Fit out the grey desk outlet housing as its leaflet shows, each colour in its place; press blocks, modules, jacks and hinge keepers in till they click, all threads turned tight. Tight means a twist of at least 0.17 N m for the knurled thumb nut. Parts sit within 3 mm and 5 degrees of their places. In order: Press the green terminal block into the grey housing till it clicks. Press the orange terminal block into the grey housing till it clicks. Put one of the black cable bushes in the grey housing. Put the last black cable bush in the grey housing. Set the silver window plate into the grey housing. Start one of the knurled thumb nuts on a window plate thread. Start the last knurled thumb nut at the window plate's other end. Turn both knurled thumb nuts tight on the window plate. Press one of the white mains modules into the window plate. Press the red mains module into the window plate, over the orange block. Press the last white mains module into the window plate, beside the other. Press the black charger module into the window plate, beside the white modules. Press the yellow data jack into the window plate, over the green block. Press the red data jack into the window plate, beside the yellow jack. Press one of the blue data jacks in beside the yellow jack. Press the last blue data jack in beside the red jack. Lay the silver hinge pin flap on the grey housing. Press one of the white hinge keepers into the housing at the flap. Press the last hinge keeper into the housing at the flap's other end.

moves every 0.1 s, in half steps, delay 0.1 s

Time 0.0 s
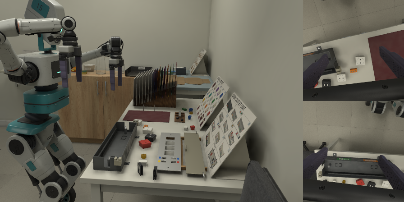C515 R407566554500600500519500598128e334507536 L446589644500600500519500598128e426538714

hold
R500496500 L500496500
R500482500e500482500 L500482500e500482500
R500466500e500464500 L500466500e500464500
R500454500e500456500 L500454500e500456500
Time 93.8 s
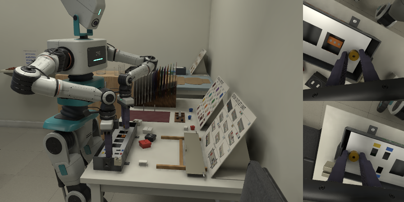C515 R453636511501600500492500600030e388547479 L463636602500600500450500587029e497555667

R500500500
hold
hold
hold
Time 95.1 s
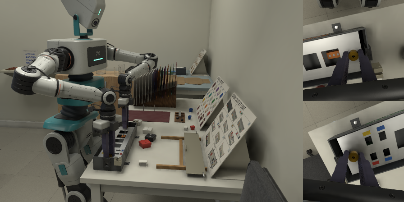C515 R453636511500600500565500576024e388548479 L463636602500600500526500597024e497550666

R501498498501602498500 L501500498500604500500
R501498498501602498500 L501500498500602500500
R501498498500602500500 L502500496500602500500
R501498498500602500500e500496500 L502500496500604500500e503476490
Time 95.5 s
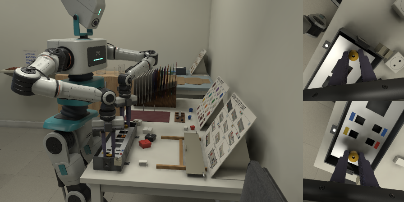C515 R453636511500600500600500499024e388549480 L463636602500600500591500542024e498545664

R501498498500602500500 L502500496500604500500
R501498498500602500500 L502500496498602499500
R501498498500604500500 L502500496498602499500
R501498498500604500500 L502500496498602499500e500478491
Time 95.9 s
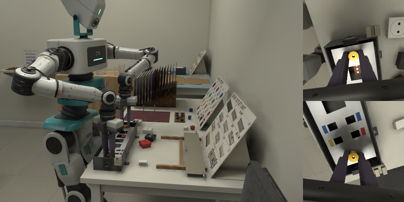C515 R453636511500600500577500436024e388548480 L463636602500600500597500475024e498541662

R501498498500602500500 L502500496500602500500
R501498498500602500500 L502500496500604500500
R501498498500602500500e496496498 L501500498497604501500
R501498498501602498500 L501500498497602501500
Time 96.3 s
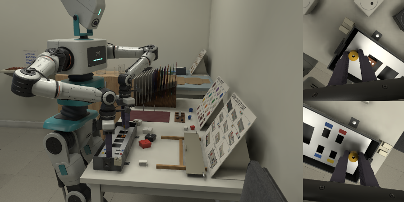C515 R453636511500600500509500400024e388550480 L463636602500600500551500414024e498537660

R501498498501602498500 L501500498498602499500
R501498498500604500500 L502500496498602499500e498478490
R501498498500604500500 L502500496498602499500
R501498498500602500500 L501500498498604499500
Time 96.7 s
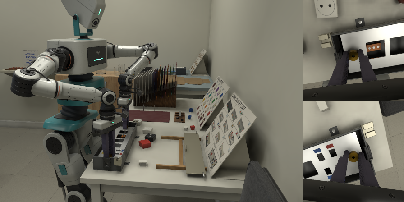C515 R453636511500600500436500423024e388549480 L463636602499600500476500403024e497534659

R501498498500602500500 L501500498498604499500
R501498498500602500500 L501500498498602499500
R501498498500602500500 L501500498498602499500
R501498498500602500500 L501498498497602501500
